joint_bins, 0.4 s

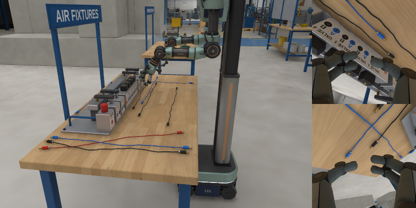R joints -20 17 108 7 -62 -32, 412 -334 118, 44 -10 -89, 71 65 28, 24, tips 0 -21 130, 12 20 131, -12 20 131. L joints -9 -4 101 0 -63 -60, 478 199 123, 48 -7 -87, -45 84 -31, 23, tips 0 21 129, 12 -20 131, -12 -20 131. Torso joints 932. Base. Camera 249 1737 584, 9 -93 -37, -100 -9 -1

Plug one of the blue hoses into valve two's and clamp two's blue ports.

163 143 85 164 98 175 49 128 128 128 128 128 128 128 128 128 153 131 99 125 97 198 47 128 128 128 128 128 128 128 128 128 128 128 128 128
